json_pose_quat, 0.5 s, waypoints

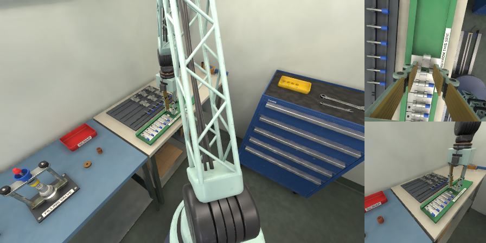R 552 -457 74, 0 0 -100, -100 -1 0, 41. Camera 27 143 726, 42 -58 -70, -81 -58 0
{"arm": {"position": [0.552, -0.457, 0.074], "rotation": [0.000, 0.711, -0.703, 0.000], "gripper": 0.041}}

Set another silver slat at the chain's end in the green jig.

{"arm": {"position": [0.553, -0.455, 0.054], "rotation": [0.001, 0.713, -0.702, 0.000], "gripper": 0.032}}
